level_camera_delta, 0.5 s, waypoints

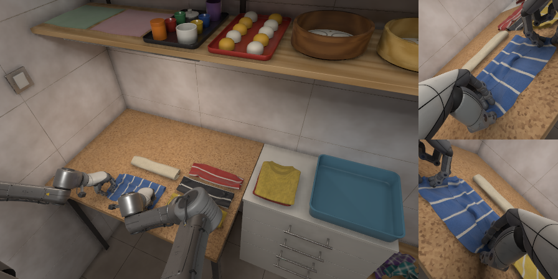R -331 991 613, 0 100 1, 12 -1 99, 13, tips 16 36 134, 25 66 135, 7 65 135, -11 44 68. L -531 991 699, 1 100 1, -66 1 -75, 12, tips 16 -36 133, 25 -64 135, 7 -65 134, -11 -44 67. Base. Camera 1806, -4 69 72, 100 5 0

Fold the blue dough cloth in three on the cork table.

R500503499500500500487t502516496i499491498m500492497r500502494 L500504500500500500488t501487496i499507499m499508497r500498495 B500500500
